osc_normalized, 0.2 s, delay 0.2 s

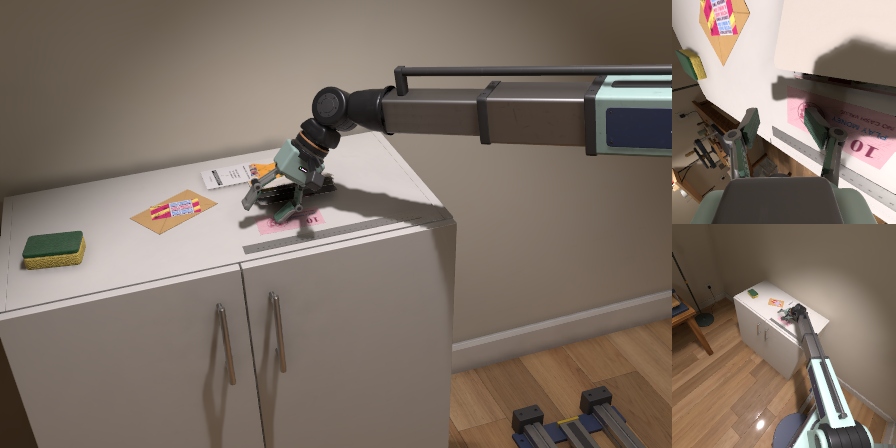R 728 -523 29, 65 0 -76, -76 0 -65, 64. Base. Camera 944 721 770, -23 -82 -53, -95 30 -5

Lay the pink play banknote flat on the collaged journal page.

[-0.233, -0.002, -0.004, 0.000, 0.000, 0.000, -0.34, 0.000, 0.000, 0.000]
